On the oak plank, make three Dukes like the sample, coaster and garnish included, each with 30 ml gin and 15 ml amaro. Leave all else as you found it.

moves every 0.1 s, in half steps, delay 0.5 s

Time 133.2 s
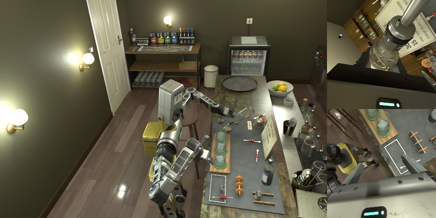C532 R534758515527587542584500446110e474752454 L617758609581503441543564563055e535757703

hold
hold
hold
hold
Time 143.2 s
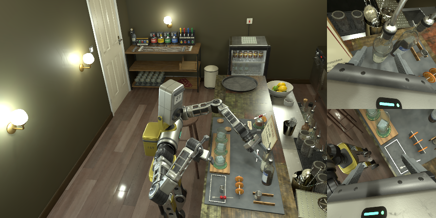C532 R534758515527587542584500446110e474752454 L629780539558561446432500426078e575747637

L523508426488480482500e487516406
L542532438491484487500
L535550462493490493500
L516558484
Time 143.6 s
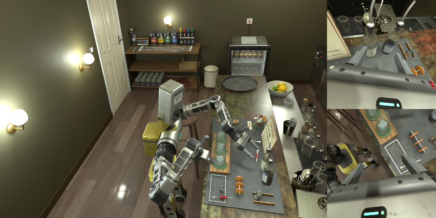C532 R534758515527587542584500446110e474752454 L613772534568553449440501420078e573740634

L506546497
L502528500
L500514502
hold
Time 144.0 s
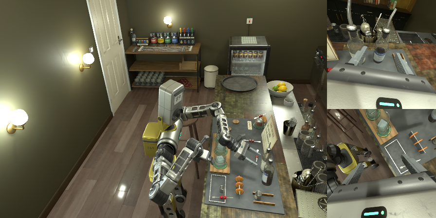C532 R534758515527587542584500446110e474752454 L616773519581539456452500412078e571744615

L500502500
hold
hold
hold
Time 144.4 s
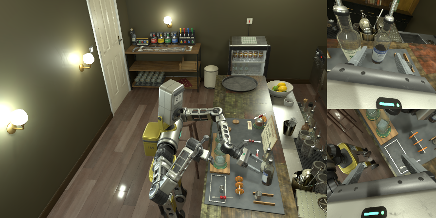C532 R534758515527587542584500446110e474752454 L618782517582537457454499411078e571750612

L519508492500500498500
L538516482e493510475
L547522477
L547520475
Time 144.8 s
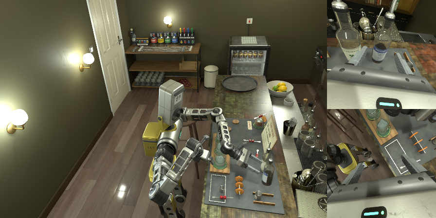C532 R534758515527587542584500446110e474752454 L618783517582538457454499411078e571751612

L543520477
L539518480
L528514485
L517508492
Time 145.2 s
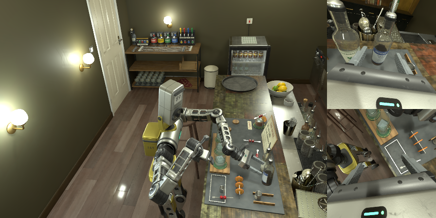C532 R534758515527587542584500446110e474752454 L622785515582537457454500411078e571752610

L508504497
L502502496
hold
hold
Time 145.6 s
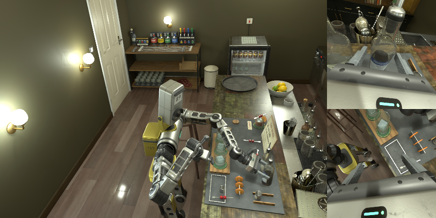C532 R534758515527587542584500446110e474752454 L631789510582537457454500411078e568757603

L500500502500500500485
hold
L502500500
hold
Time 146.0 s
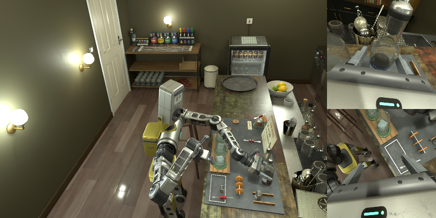C532 R534758515527587542584500446110e474752454 L634790509582537457454500411078e567759601

hold
hold
L500500500500500500460
L500500500500500500460
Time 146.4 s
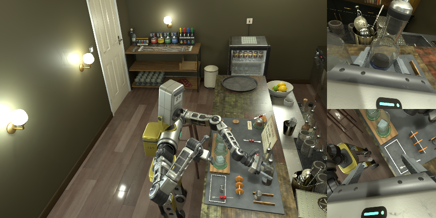C532 R534758515527587542584500446110e474752454 L634790509582537457453500411063e567759601

L500500500500500500460
L500500500500500500490
L500500500502500500490
L500500500502500500490
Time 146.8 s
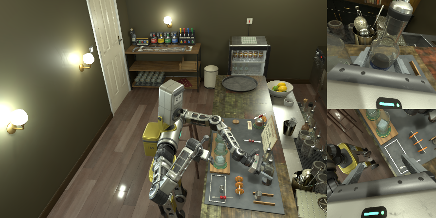C532 R534758515527587542584500446110e474752454 L634790509582537457453500411063e567759601

hold
hold
L500500500500500500500
hold
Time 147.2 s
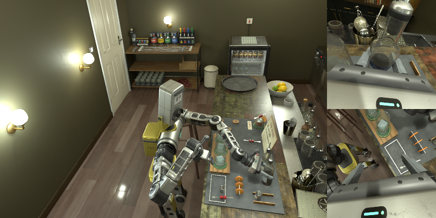C532 R534758515527587542584500446110e474752454 L634790509582537457453500411053e567759601

hold
L498472500
L494444501502504498500e503462510
L483426508505512489500
